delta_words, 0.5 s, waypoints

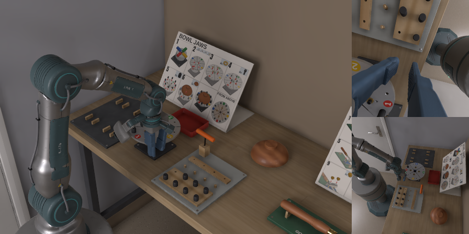R -91 1102 1311, -2 100 1, -71 -1 -70, 25. Base. Camera 1202, 0 59 81, 100 1 0

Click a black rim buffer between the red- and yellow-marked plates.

R right 37 down 47 near 51 tipright 1 B500500500
